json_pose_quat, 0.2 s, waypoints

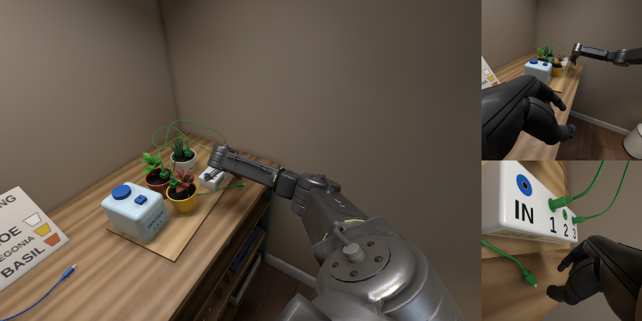R 565 -517 66, -26 -41 -87, 83 -55 1, 14, tips 13 20 104, 13 58 105, 5 36 62, -8 34 56, -18 32 50. L 306 200 300, -49 -59 -64, -77 64 0, 14, tips 13 -20 104, 13 -58 105, 5 -36 62, -8 -34 56, -18 -33 50. Base. Head -46 37. Camera 114 -62 622, 55 -57 -61, -72 -70 0
{"right": {"position": [0.565, -0.517, 0.066], "rotation": [0.123, 0.853, 0.457, -0.219], "gripper": 0.014, "thumb": [0.013, 0.020, 0.104], "index": [0.013, 0.058, 0.105], "middle": [0.005, 0.036, 0.062], "ring": [-0.008, 0.034, 0.056], "little": [-0.018, 0.032, 0.050]}, "left": {"position": [0.306, 0.200, 0.300], "rotation": [0.382, 0.382, -0.822, 0.179], "gripper": 0.014, "thumb": [0.013, -0.020, 0.104], "index": [0.013, -0.058, 0.105], "middle": [0.005, -0.036, 0.062], "ring": [-0.008, -0.034, 0.056], "little": [-0.018, -0.033, 0.050]}, "base": [0.000, 0.000, 0.000], "head": [-0.802, 0.652]}

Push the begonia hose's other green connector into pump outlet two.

{"right": {"position": [0.565, -0.517, 0.057], "rotation": [0.129, 0.846, 0.462, -0.232]}, "left": {"middle": [0.005, -0.037, 0.061], "little": [-0.017, -0.033, 0.050]}}
